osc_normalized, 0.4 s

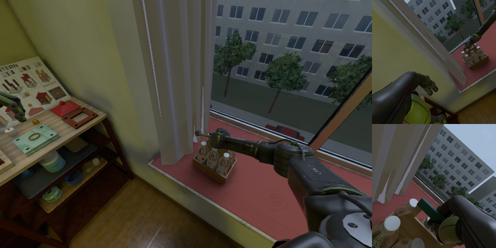R 603 -405 743, 17 -15 -98, 71 -67 22, 0, tips 14 50 121, 21 54 125, 4 50 123, -12 44 119, -28 51 109. L 502 281 1179, 8 -9 -99, -62 78 -12, 49, tips 15 -15 124, 24 -79 126, 6 -79 125, -10 -40 66, -22 -39 59. Base. Camera 102 -29 1433, 69 -25 -68, -34 -94 0

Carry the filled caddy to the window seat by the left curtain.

[-0.001, 0.004, -0.020, 0.000, 0.000, 0.000, 1.00, 0.000, 0.000, 0.000, -0.002, -0.003, -0.002, 0.000, 0.000, 0.000, 0.000, 0.000, 0.000, 0.000, 0.000, 0.000, 0.003, 0.002, -0.002, 0.000, 0.000, 0.000, -0.01, 0.000, 0.000, 0.000, 0.000, 0.000, 0.000, 0.000, 0.000, 0.000, 0.000, 0.000, 0.000, 0.000, 0.000, 0.000, 0.000, 0.000, 0.000]
